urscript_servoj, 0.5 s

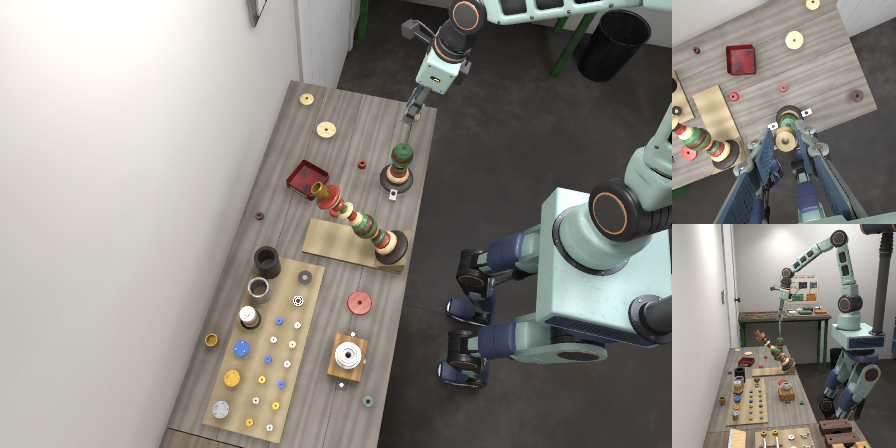R joints 58 10 31 119 -1 41 -20, 424 -197 291, 21 -2 -98, -13 -99 -1, 30. Torso joints 403. Base. Camera 443 466 1077, 9 -42 -91, -97 -23 1
servoj([1.0185, 0.1688, 0.5435, 2.0760, -0.0108, 0.7225, -0.3496])
rq_move(199)
set_torso([0.403])
set_base([0.000, 0.000, 0.0000])

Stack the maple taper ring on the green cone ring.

servoj([1.0117, 0.1851, 0.5381, 2.0882, -0.0238, 0.6979, -0.3413])
rq_move(219)
